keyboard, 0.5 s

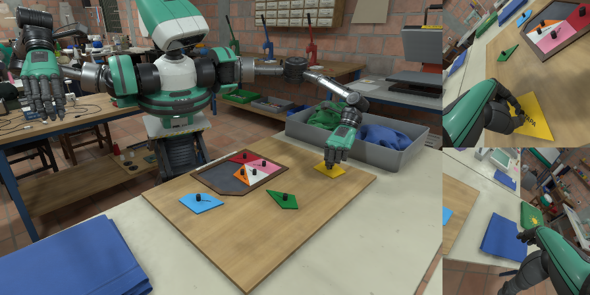R -406 197 650, 0 100 0, 38 0 -92, 96, tips 15 -12 123, 21 106 124, 4 106 125, -13 107 122, -28 104 102. L 358 476 807, 0 100 0, 70 0 71, 3, tips 15 -33 125, 16 -59 126, 6 -44 74, -10 -40 66, -21 -39 59. Camera 511, -1 44 90, 100 3 0

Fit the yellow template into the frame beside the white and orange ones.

L> r13 x3 thumb 1 -6 -3 index 0 5 -3 middle 0 0 -5 ring 0 0 -5 little 0 0 -3
